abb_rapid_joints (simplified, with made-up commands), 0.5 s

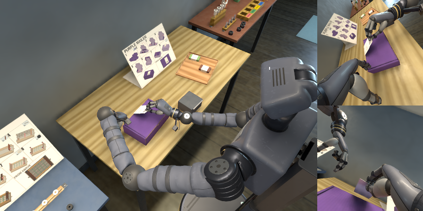R joints 17 10 -42 84 91 19 -64, 623 28 155, 76 40 -51, 53 7 85, 0, tips 15 42 124, 24 53 125, 6 53 125, -10 43 56, -22 42 50. L joints 57 31 -47 66 74 -79 -45, 628 220 161, -8 15 -98, -41 90 17, 90, tips 15 6 124, 23 -99 126, 6 -99 125, -10 -40 66, -21 -39 60. Torso joints 788. Base. Camera 40 546 1161, 43 -45 -78, -72 -69 0
T_ROB_R: MoveAbsJ [17.3,9.5,-42.3,83.7,90.9,19.4,-64.1], v10, fine, tool0;
T_ROB_R: g_MoveTo 0.0;
T_ROB_R: Set_thumb [15.0,41.8,123.7];
T_ROB_R: Set_index [23.7,52.9,125.2];
T_ROB_R: Set_middle [6.2,52.7,125.0];
T_ROB_R: Set_ring [-10.0,43.4,55.5];
T_ROB_R: Set_little [-22.0,42.0,50.4];
T_ROB_L: MoveAbsJ [57.0,31.3,-47.3,65.6,73.9,-78.9,-44.9], v10, fine, tool0;
T_ROB_L: g_MoveTo 89.6;
T_ROB_L: Set_thumb [15.1,5.6,124.4];
T_ROB_L: Set_index [23.5,-99.0,125.6];
T_ROB_L: Set_middle [6.4,-99.1,125.5];
T_ROB_L: Set_ring [-10.1,-39.7,66.1];
T_ROB_L: Set_little [-21.3,-39.1,59.7];
Set_torso [787.6];
Set_base [0.0,0.0,0.0];

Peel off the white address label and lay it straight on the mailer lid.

T_ROB_R: MoveAbsJ [14.9,10.7,-43.7,82.8,88.0,20.7,-60.1], v80, fine, tool0;
T_ROB_R: Set_thumb [16.8,51.3,120.4];
T_ROB_R: Set_index [22.4,47.2,123.1];
T_ROB_R: Set_middle [6.0,46.8,121.1];
T_ROB_R: Set_ring [-10.2,43.7,55.4];
T_ROB_R: Set_little [-21.5,42.1,50.3];
T_ROB_L: MoveAbsJ [57.5,27.5,-48.7,64.8,71.3,-77.5,-42.0], v80, fine, tool0;
T_ROB_L: g_MoveTo 89.3;
T_ROB_L: Set_thumb [15.4,5.6,125.1];
T_ROB_L: Set_middle [6.4,-99.0,125.4];
T_ROB_L: Set_ring [-10.1,-40.2,66.4];
T_ROB_L: Set_little [-21.0,-39.2,59.6];
